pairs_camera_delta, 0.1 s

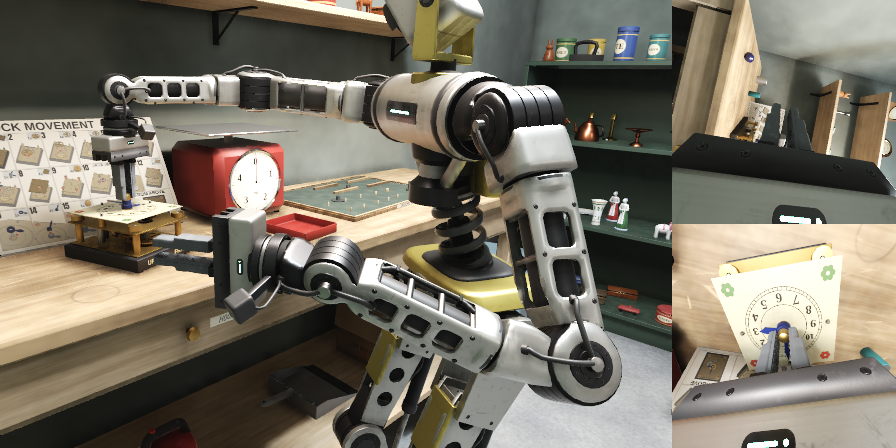R -441 -65 1037, -3 96 27, -33 25 -91, 15. L -206 32 601, -97 -9 21, 3 -96 -27, 12. Base. Camera 370, 3 -96 -27

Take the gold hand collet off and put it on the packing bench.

R: position x=+0 y=-5 z=-4 rotation rx=-0.2 ry=-0.1 rz=+0.1 grip=-15 | L: position x=+0 y=+0 z=+0 | base forward=+0 left=+0 turn_left=+0.0
